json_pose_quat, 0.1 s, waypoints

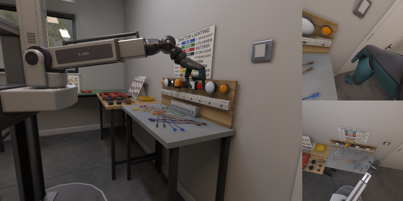R 739 -186 1032, 20 4 -98, 85 -50 15, 25, tips 15 16 122, 15 74 123, 7 37 87, -9 31 78, -19 32 71. Base. Camera 365 -831 1074, 23 96 -17, 97 -23 2
{"arm": {"position": [0.739, -0.186, 1.032], "rotation": [0.032, 0.861, 0.498, 0.099], "gripper": 0.025, "thumb": [0.015, 0.016, 0.122], "index": [0.015, 0.074, 0.123], "middle": [0.007, 0.037, 0.087], "ring": [-0.009, 0.031, 0.078], "little": [-0.019, 0.032, 0.071]}, "base": [0.000, 0.000, 0.000]}

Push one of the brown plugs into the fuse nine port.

{"arm": {"position": [0.764, -0.149, 0.995], "rotation": [0.054, 0.918, 0.363, 0.153], "gripper": 0.011, "thumb": [0.015, 0.027, 0.122], "index": [0.015, 0.068, 0.123], "middle": [0.006, 0.037, 0.088], "little": [-0.018, 0.033, 0.071]}}
